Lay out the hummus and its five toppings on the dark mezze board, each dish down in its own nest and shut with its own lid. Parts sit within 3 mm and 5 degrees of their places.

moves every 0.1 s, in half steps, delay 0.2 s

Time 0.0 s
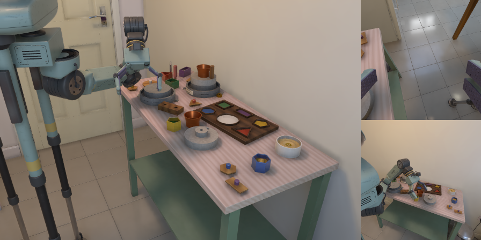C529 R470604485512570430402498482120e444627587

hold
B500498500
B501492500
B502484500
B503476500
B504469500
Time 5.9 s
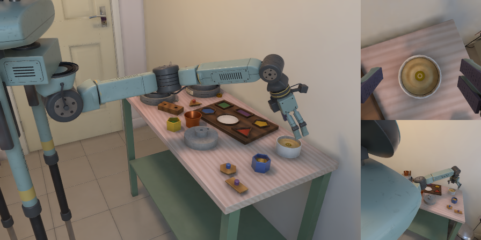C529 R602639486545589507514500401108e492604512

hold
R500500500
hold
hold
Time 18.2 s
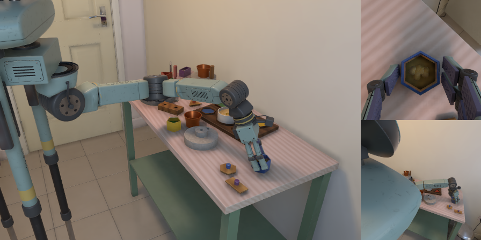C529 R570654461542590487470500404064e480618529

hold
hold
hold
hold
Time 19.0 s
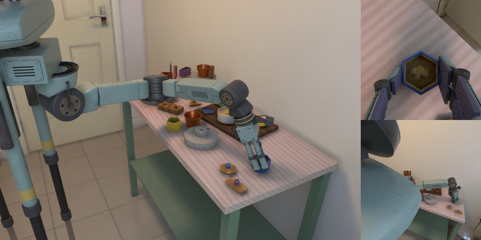C529 R570654461542590487470500404051e480618529

hold
hold
R500486500
R499468502
R496440509500498500500
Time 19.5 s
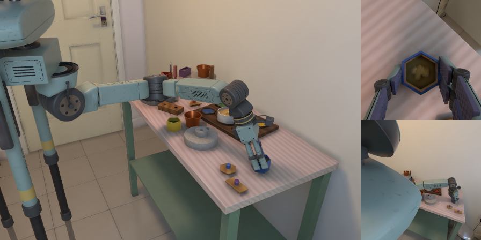C529 R570654461542590487470500404051e480618529

R491418522500496500500
R482412547500492500500
R473426569500490500500
R466448588500488500500
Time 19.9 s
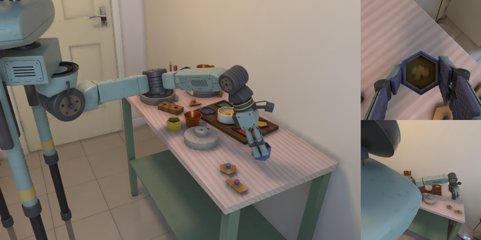C529 R569640465542590488472500404051e480612530

R462468599500486500500e445500554
R460486604500486500500
R458496608502486501500
R460502604501488503500
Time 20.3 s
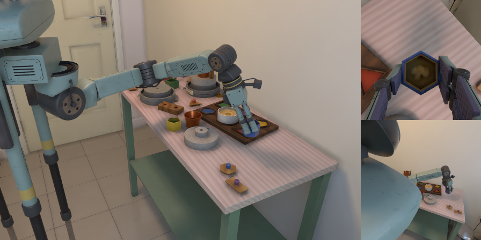C529 R562630483544590491481500402051e471608540

R460500604499486502500
R459500606500486500500
R458500608500486500500
R460500604500488500500e437516529
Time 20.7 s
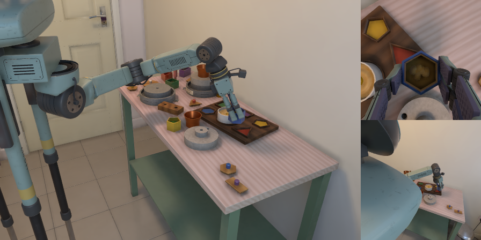C529 R553630506544590496491500400051e457610550

R458500608502486501500
R456500608502486501500
R458502604500486500500
R460514605499486502500
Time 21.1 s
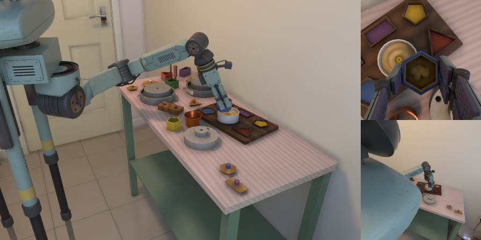C529 R544630528544590500501500400051e443614557

R460526603499486502500
R467542586502490501500
R473556569503492499500
R485552539
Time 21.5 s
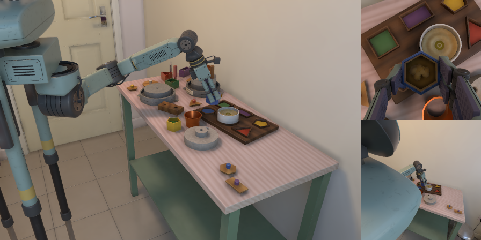C529 R536634549543590504510499401051e430616561

R494540517500498500500
R499520504
hold
hold
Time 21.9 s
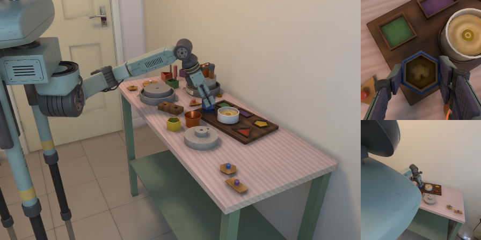C529 R533644557544590505513500401051e423622561

hold
R499508497
R499516497500498500500
R500520500
R500516500
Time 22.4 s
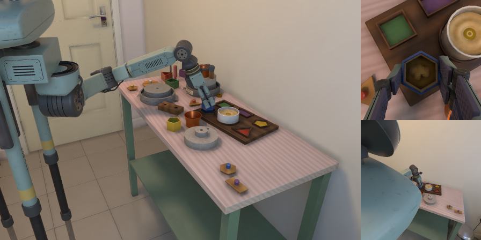C529 R533644557544590505513500401051e423623561

R500514500
R500512500
R500508500
hold
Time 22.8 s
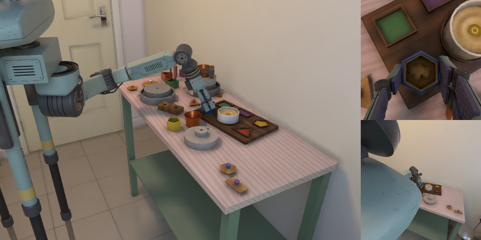C529 R533649557544590506514500401051e422625561

hold
R500500500499500502515
Re504506500
hold
hold
